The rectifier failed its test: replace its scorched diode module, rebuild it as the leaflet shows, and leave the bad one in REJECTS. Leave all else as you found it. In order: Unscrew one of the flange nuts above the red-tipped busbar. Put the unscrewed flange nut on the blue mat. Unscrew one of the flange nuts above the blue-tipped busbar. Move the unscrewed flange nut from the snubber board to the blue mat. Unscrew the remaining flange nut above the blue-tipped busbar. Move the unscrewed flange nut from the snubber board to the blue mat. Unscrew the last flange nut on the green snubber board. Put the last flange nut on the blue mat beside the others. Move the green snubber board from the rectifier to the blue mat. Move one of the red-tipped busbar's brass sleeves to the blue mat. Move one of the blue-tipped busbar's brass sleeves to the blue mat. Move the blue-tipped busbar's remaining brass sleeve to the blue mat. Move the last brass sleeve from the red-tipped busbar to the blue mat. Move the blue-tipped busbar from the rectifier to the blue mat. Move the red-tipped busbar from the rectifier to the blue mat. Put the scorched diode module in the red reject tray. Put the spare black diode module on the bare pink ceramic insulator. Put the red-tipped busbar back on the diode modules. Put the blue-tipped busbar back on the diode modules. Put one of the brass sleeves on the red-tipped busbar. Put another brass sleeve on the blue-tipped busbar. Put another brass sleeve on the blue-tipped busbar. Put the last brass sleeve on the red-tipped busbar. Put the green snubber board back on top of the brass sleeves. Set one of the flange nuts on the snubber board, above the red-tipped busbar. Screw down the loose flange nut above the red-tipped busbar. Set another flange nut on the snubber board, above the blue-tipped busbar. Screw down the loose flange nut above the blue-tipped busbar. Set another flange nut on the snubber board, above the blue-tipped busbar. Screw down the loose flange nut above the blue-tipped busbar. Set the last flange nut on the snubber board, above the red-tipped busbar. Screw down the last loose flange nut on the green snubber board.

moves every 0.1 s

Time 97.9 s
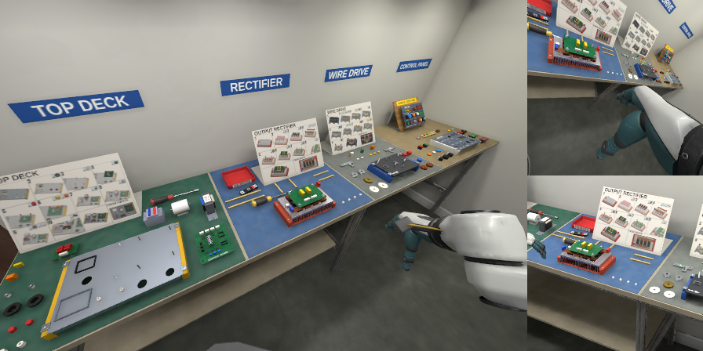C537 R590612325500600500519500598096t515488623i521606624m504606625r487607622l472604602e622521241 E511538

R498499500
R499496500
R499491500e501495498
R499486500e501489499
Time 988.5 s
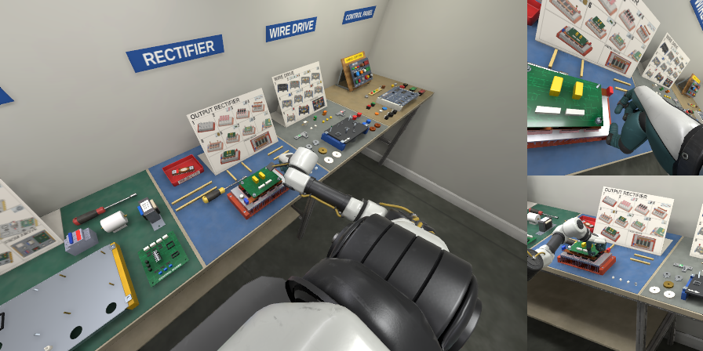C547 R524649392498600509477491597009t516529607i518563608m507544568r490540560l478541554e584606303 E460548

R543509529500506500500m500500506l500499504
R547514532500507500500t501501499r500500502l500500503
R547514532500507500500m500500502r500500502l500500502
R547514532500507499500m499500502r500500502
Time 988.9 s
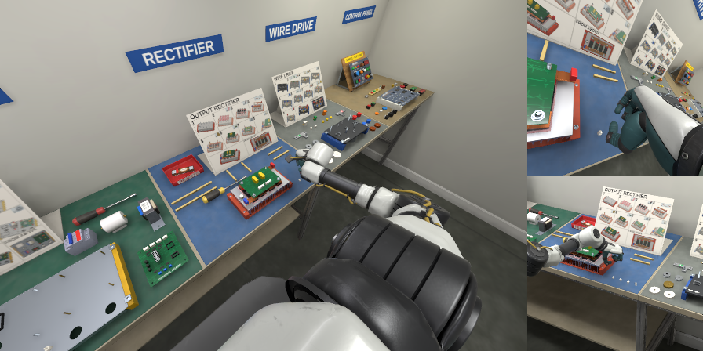C547 R544656406498600508487492599008t517531606i518563608m507543573r490540564l478540558e588597308 E460548

R547514532501507499500r500500502
R547515532501507500500m500500501r500500502l501500501
R545516530501506500500
R535520523500505499500l500499501
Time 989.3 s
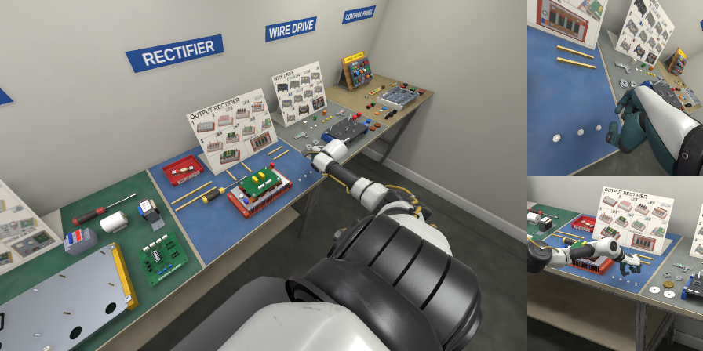C547 R563663420499600508496492600008t517531606i518563608m506543574r490540566l479540559e582599312 E460548

R523523515500504499500l500499501
R509520506
R501514501
R498506498
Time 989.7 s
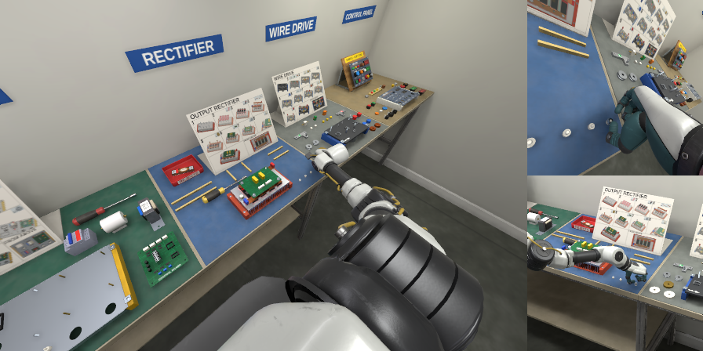C547 R568671422499600508499492600008t517531606i518563608m506543574r490540566l479539560e573604315 E460548

hold
hold
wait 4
R499497498
hold
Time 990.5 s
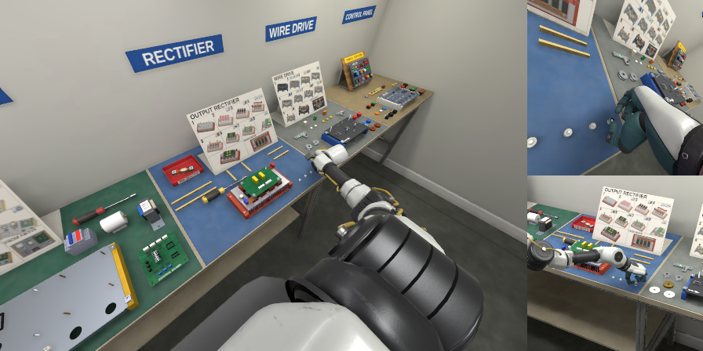C547 R567671422500600508498492600008t517531606i518563608m506543574r490540566l479539560e573604315 E460548

hold
hold
R499500498501495500500
R499502498501490500500
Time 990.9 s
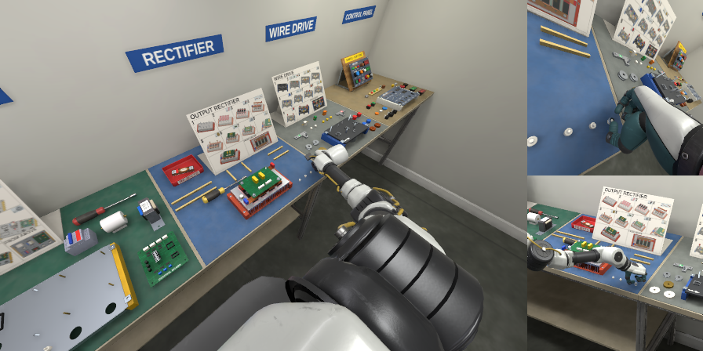C547 R567671422499600509496491600008t517531606i518563608m506543574r490540566l479539560e573604315 E460548

R500505498500491500500
R499505499500495500500
R498504498
hold
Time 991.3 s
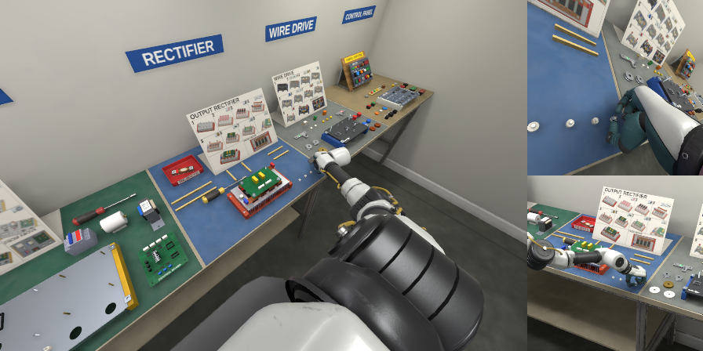C547 R567674422499600509487491599008t517531606i518563608m506543574r490540566l479539560e572604316 E460548

hold
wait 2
Rt500505500i500495500
hold
Ri500495500
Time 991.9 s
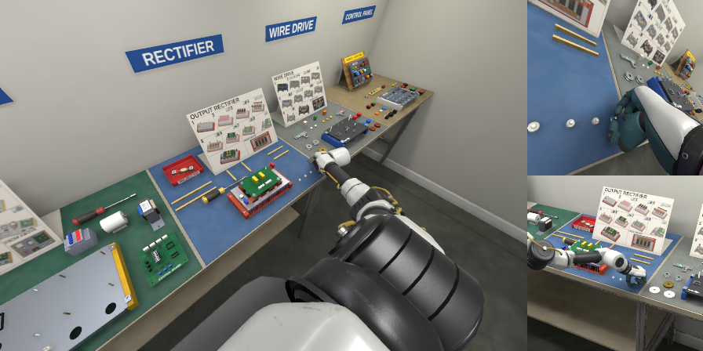C547 R567674422499600509487491599003t517534606i518560608m506543574r490540566l479539560e572604316 E460548

Rt500497500i500495500
Ri500499500
Rt501500499i501498498m500500499r500500499l500500499
R499498498t501504499i501496498m500500497r500500497l501500498
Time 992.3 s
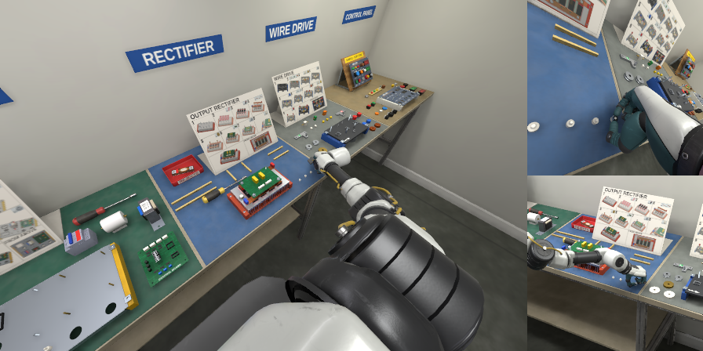C547 R567674422499600509487491599004t517532606i519557608m506543574r490540566l479539560e572604316 E460548

R499493498t501505498i501496498l501500497
R499487498500499500500t500504499m500500497r500500497
R496480498500497500500i501496498m500500497r500500497l500500498
R491477496500494500500m500500497r500501498l500501498
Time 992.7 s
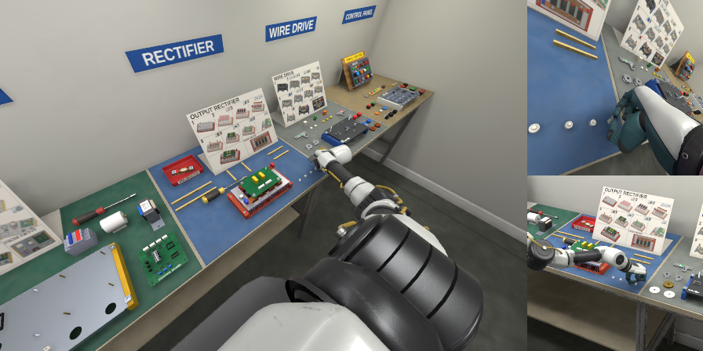C547 R567670422499600509485491599001t518534606i519557608m507543570r490540562l479539557e575602316 E460548

R479477492500485500500i500496498m500500497r500501498
R466480488500476500500
R455481486500468500500
R449480485500463500500
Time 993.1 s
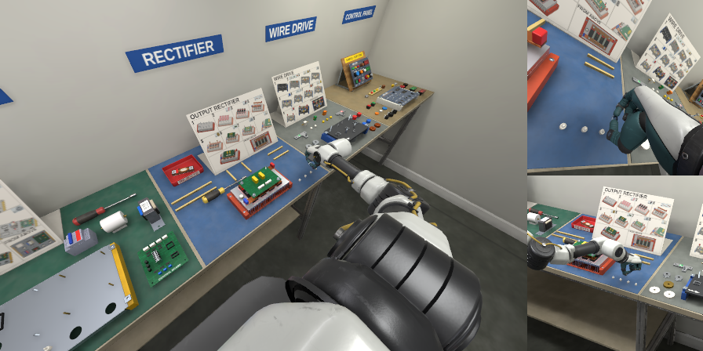C547 R554662418497600508456491589001t518534606i518557608m507543567r490541560l479540555e581597316 E460548

R446478484500461500500
R445478484499461501500
R444478484499461501500
R445479484499461501500
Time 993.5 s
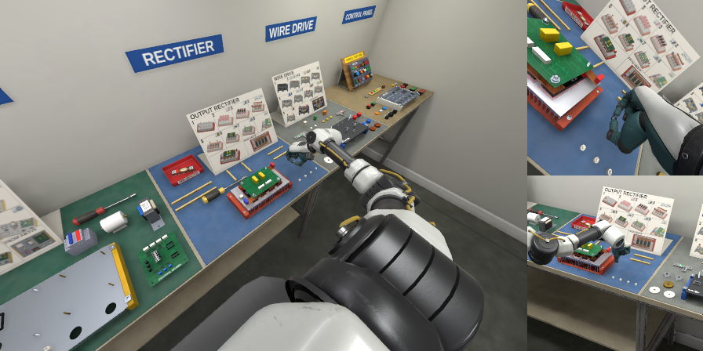C547 R533654412493600505416492553001t518534606i518557608m507543567r490541560l479540555e576596321 E460548

R445478483500460500500
R445479484500461500500
R449480485499464500500
R455483487499468501500
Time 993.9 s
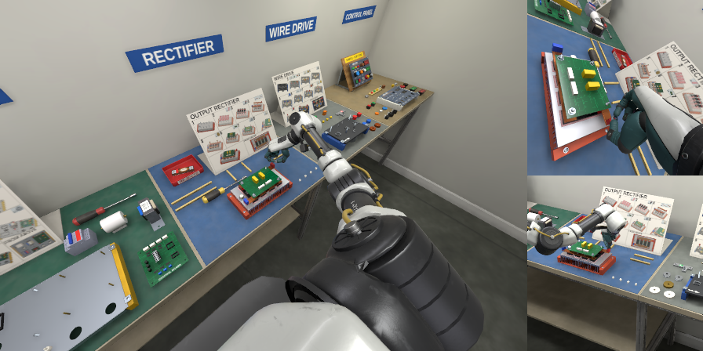C547 R511646405492600501400492501001t518534606i518557608m507543567r490541560l479540555e556599329 E460548

R469495490499478501500
R482507493499488500500
R493510495500495500500
R499505498
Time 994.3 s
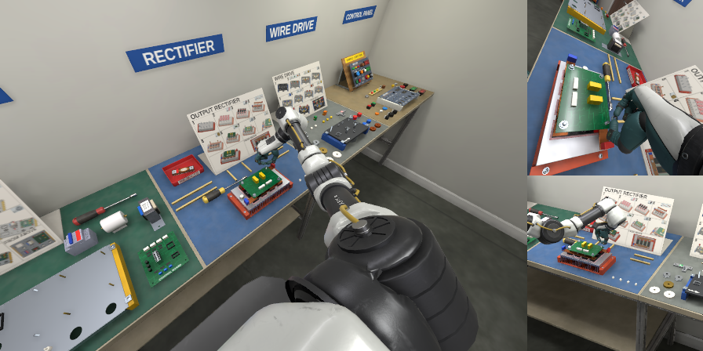C547 R503647402491600498403491480001t518534606i518557608m507543567r490541560l479540555e544598333 E460548

R501501498500500500500
hold
R499498498
hold
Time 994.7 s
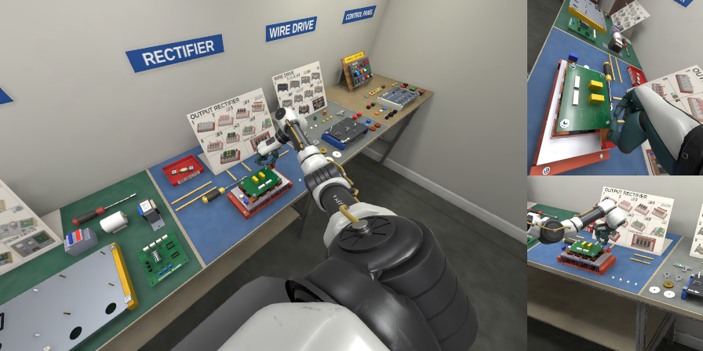C547 R503648402491600498403491480001t518534606i518557608m507543567r490541560l479540555e543598333 E460548

R500499498
R501503498
R501507498
R501507498
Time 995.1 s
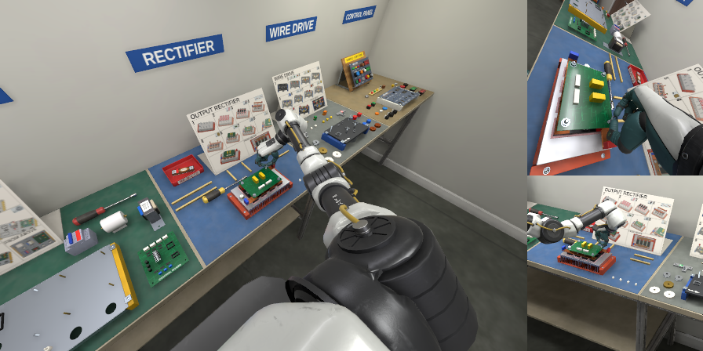C547 R503650402491600498403491480001t518534606i518557608m507543567r490541560l479540555e542598333 E460548

R500505497
R500504498
R500503498
hold
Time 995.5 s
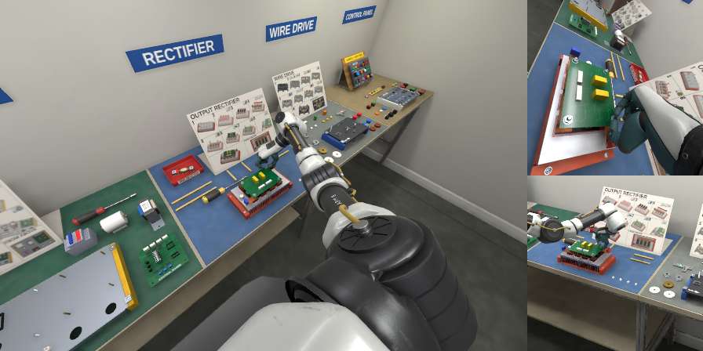C547 R503653402491600498402491480001t518534606i518557608m507543567r490541560l479540555e542598333 E460548

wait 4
R500498498
hold
hold
R501499498501514500500
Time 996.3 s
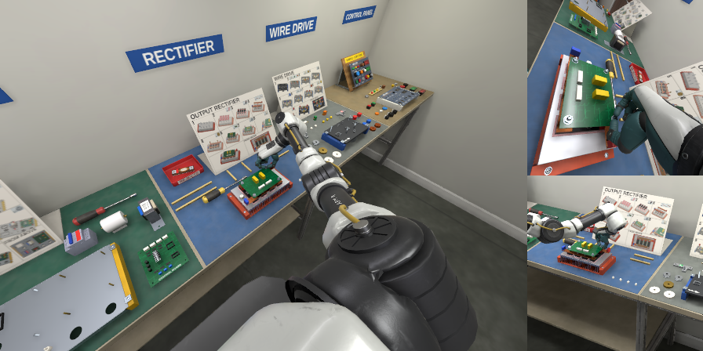C547 R503653402491600498402491481001t518534606i519556608m507543567r490541560l479540555e542598333 E460548

R502499499501527500500
R502498498500533500500
R501499498500536500500
R501499498500539500500
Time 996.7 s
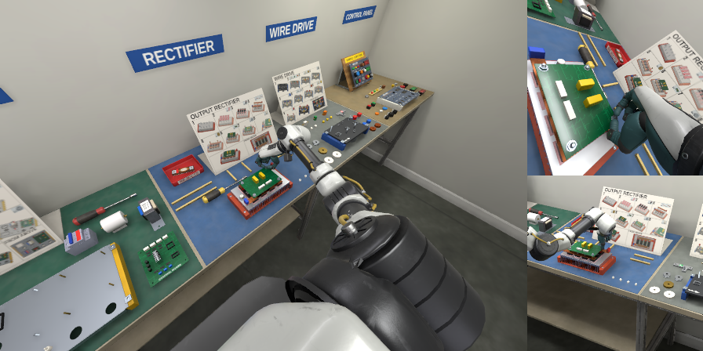C547 R503653403492600503405492529001t517534606i518557608m507543567r490541560l479540555e557606323 E460548

R501499498500540500500
R501499498500541500500
R501498498501541500500t500502499i501495497r500501499l500501499
R500498498501542500500
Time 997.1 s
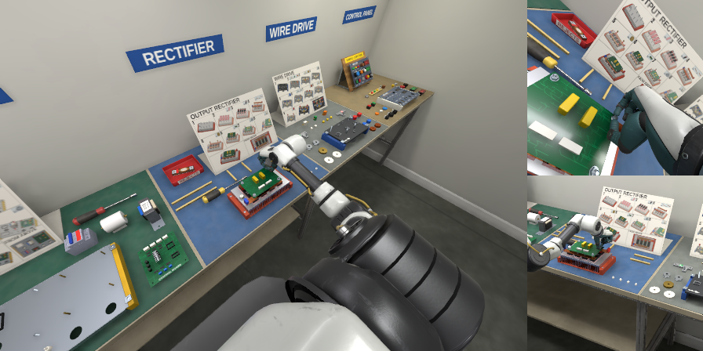C547 R504653403495600506436492577001t517535606i518557608m507543567r490541560l479541554e562613313 E460548

R500499498501544500500
R500499498501546500500
R500499498501550500500t500503499i501493496m500501498r499501499l500500499
R500498497500551500500
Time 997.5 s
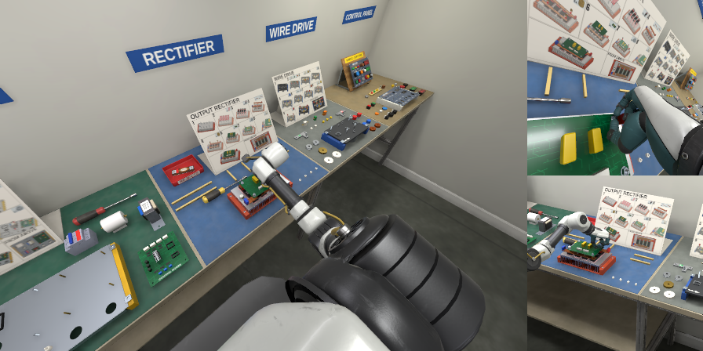C547 R504653403499600509499491600001t517535606i518557608m507544566r490542559l478541554e547623305 E460548

R500498497500536499500m500501498r500501498l500500498
R500498498500516499500t500502499i501494496r500500499
hold
hold
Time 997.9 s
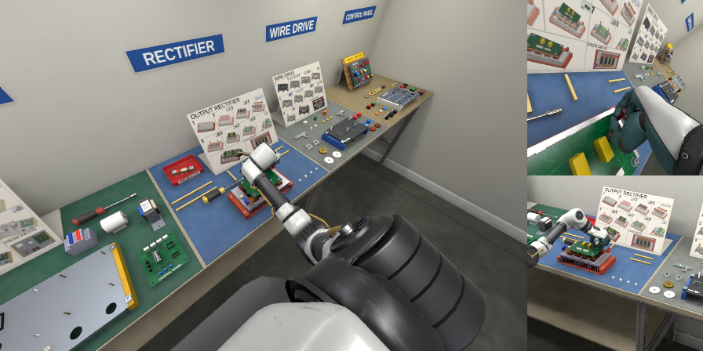C547 R505653402501600508521492597001t517534606i518557608m507545565r490542558l478541552e537624305 E460548

Rt500503499i501494497
Rt500501500i501498499
Rt500499500i500501500
Rt500497500i500503500
Rt500495502i499504500
Rt500498500
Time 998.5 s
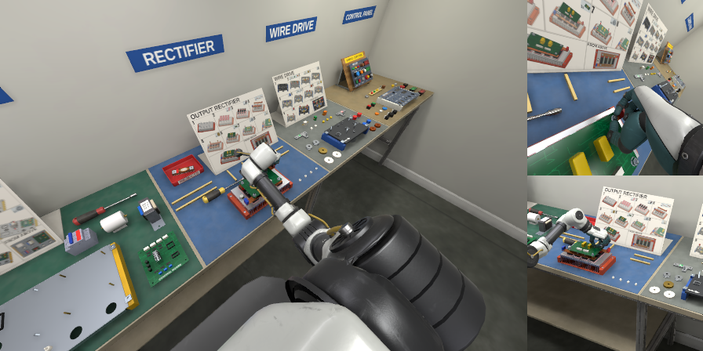C547 R505653402502600508521492597006t517532606i518560608m507545565r490542558l478541552e537624305 E460548

Ri499503500m500499504r500499503l500500502
Rm500500506r500498504l501497503
R500498499501497500500i500501499m500500506r500497504l501498505
R500497500500480500500m500500505r500498503
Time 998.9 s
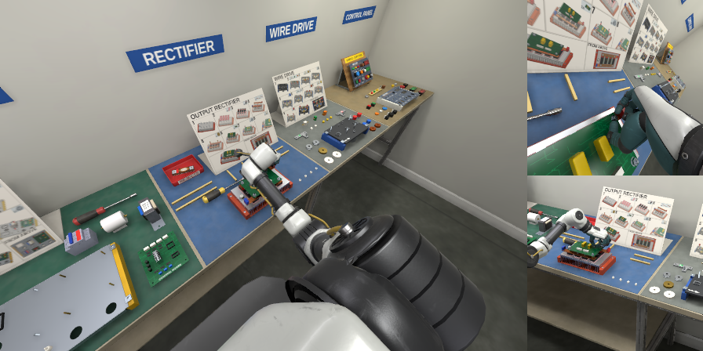C547 R505653402502600509520491598007t517531606i518563608m507544570r490540562l479539555e537624305 E460548

R500496500500460500500r500500502l500500503
R501495500500451500500r500500502
R500496500500451500500m500500501l500500502
R499497500500454501500r500500502
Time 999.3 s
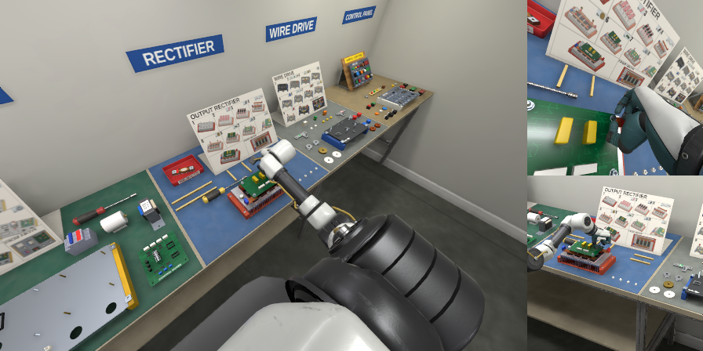C547 R504652403497600508460492591007t517531606i518563608m507544573r490539564l478539559e555619308 E460548

R498497499500457501500r500501501
R498498499500458501500r500501501
R498498500500458501500
R499498500500459501500
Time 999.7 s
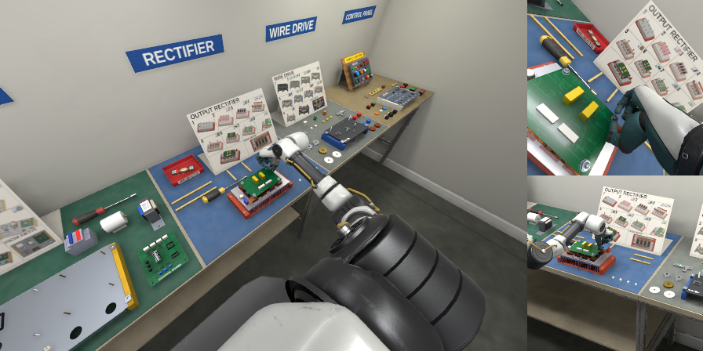C547 R504653403494600505415492552007t517531606i518563608m507544574r490540566l478539559e562609317 E460548

R498497500500460501500
R498498499500463501500
R498499498500465500500
R499499498500467500500
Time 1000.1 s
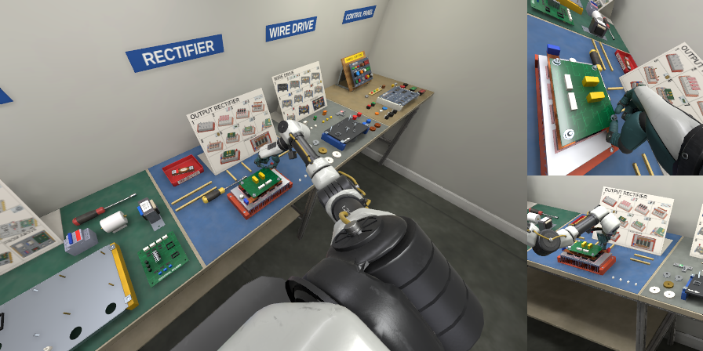C547 R503653403491600501400491500007t517531606i518563608m507544574r490540566l478539559e550603328 E460548

R498498498499477500500
R498497497499490500500
hold
hold
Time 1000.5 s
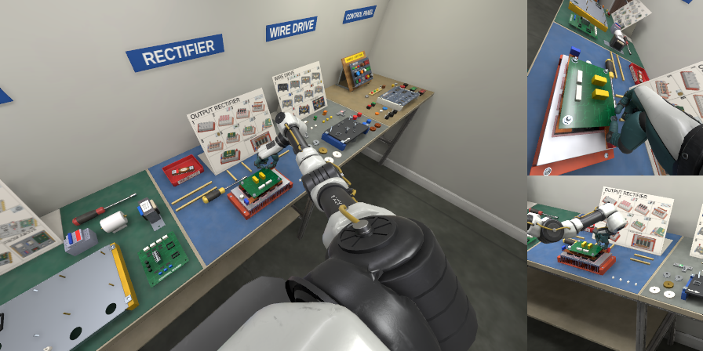C547 R503653402491600498402491480007t517531606i518563608m507544574r490540566l478539559e542598333 E460548

R501498498501500500500
hold
Rt500505500i500495500
hold
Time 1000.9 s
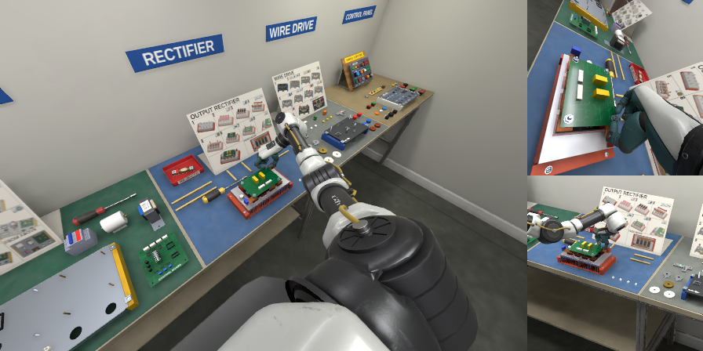C547 R503653402491600498403491480005t517532606i518562608m507544574r490540566l478539559e542598333 E460548

R499498498i500495500
Rt500497500i500495500
Rt500498500i500499500
Rt501502498i501497498m500500499r500500499l500500499
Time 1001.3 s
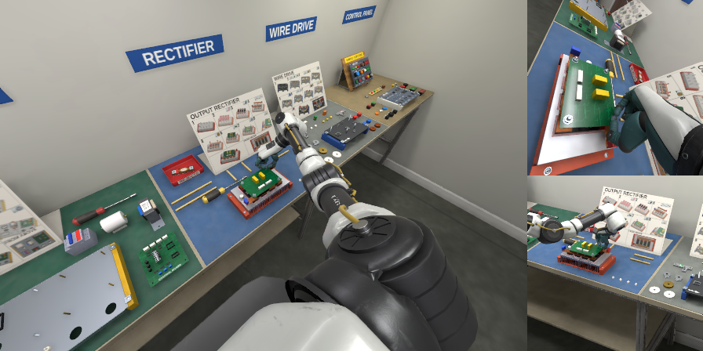C547 R503653402491600498403491480003t517533606i518557608m507544574r490540566l478539559e542598333 E460548

R501498499500504500500t501504498i501497497m500500498r500501498l501501498
R501498499500516500500i501497498m500500497r500500497l501500497
R501498499500527499500i501496498r500500497l500501498
R502498498500533500500t500503499m500500498r500500498
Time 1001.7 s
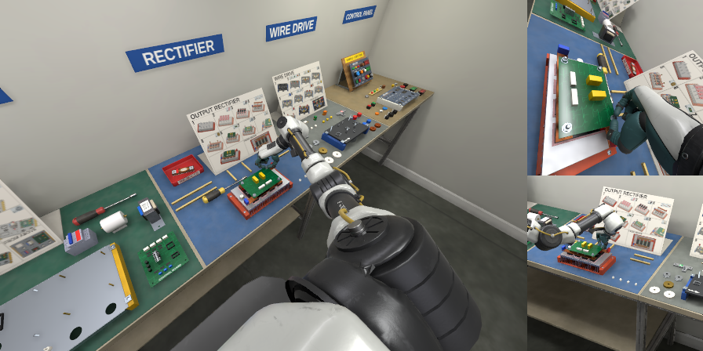C547 R503653403492600500400492500001t518534606i519557608m507544571r490540563l479539557e550603328 E460548

R501499498500536500500t500504499i500495498m500500498l500501499
R501499498500539500500t500505498i500494497r500501499l500500499
R501499498501541500500
R501499498501541500500t501504499i501495498m500500499
